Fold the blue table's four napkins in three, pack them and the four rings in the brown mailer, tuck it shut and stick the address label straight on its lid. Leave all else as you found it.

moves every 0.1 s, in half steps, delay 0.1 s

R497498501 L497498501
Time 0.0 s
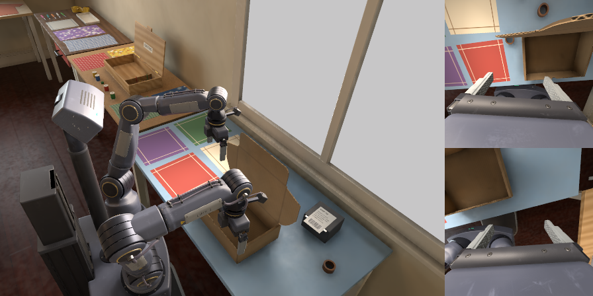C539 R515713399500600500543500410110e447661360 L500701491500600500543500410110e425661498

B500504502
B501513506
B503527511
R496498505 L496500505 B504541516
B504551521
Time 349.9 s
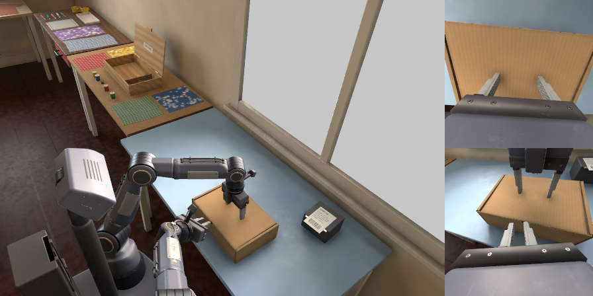C539 R493744437547556568583500444019e479680327 L521748455506600504558500419080e440684444

hold
hold
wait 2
R514490486496502498506 L500492500
R532482470492502494500 L499486502
R549474456486504492500 L500478500
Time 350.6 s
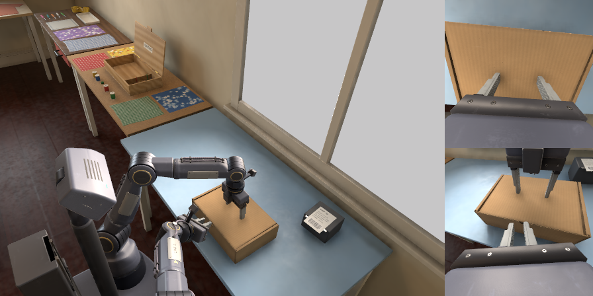C539 R496742434548557566582497443019e479681323 L521747455506600504558500419080e440684444

R556472450484504491500 L502474501
R561472448482504490500 L502472501
R561478452481502488500 L501476503
R560486460481498488500 L502476505
R559494468482496486500 L506478507501500498500
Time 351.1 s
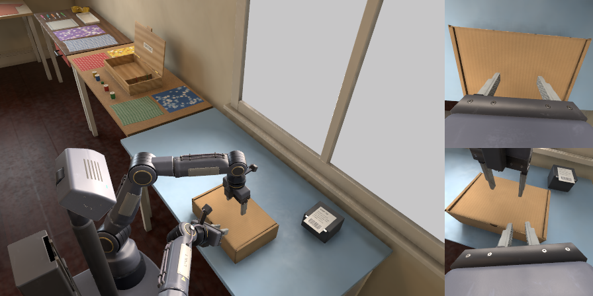C539 R512737422555562557580481443025e477685312 L522740455506600504558500419080e441685444

R561498474481492483500 L510478508502500496500
R564500477479488483500 L513476510
R567500480477484482500 L516476513504500495500
R571500482474482480500 L518476514504500495500
R569500486474480478500 L518478514505500493500
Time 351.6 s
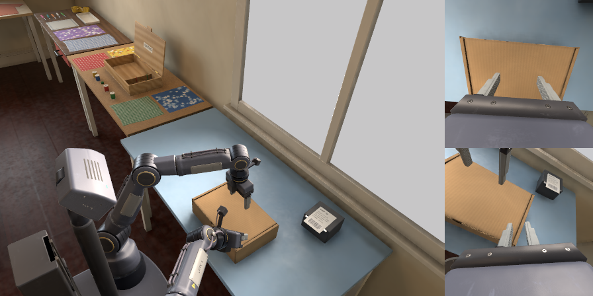C539 R527737417558563552581461456025e476685312 L525735458509599506558500419080e443686444

R569498490474478478500 L519480517505500493500
R567500491474476478500 L517482516504500495500
R564500492476476479500 L514484512502500494500
R564500492476476479500 L511486509
R562498496476474479500 L508488508502500496500
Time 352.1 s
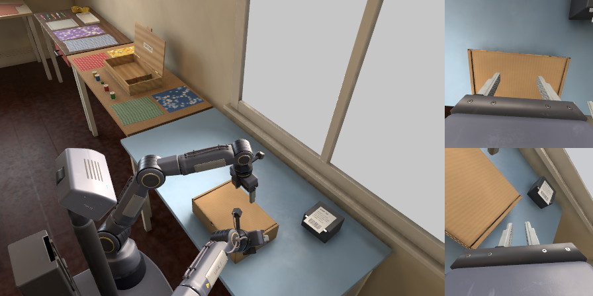C539 R547737414559564549577438487025e477683318 L530730462514599509558500419080e447688444

R562500498475474481500
R562500498475476481500
R559500499476476479500
R553498498478476480500
R548498499481480483500 L498498499
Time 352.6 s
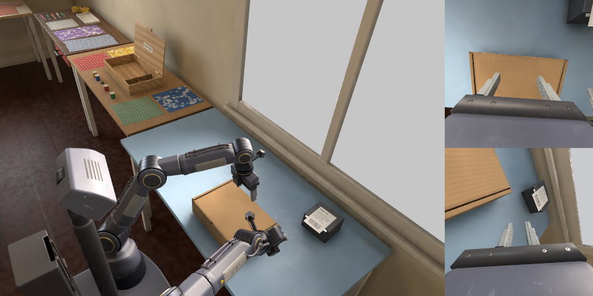C539 R561737414559564549567427514025e479681325 L531730462514599510558500419080e447688444

R542498498484482487500
R531500498487486490500
R522498499490490492500
R511498500
hold
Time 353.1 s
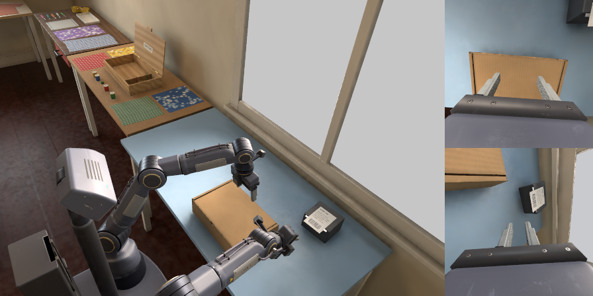C539 R571738414559564549557424531025e482679332 L531730462514599510558500419080e447688444

hold
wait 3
R500498504501498498500
R503500514502496494500
R508502527506494490500
R512504540511490485500
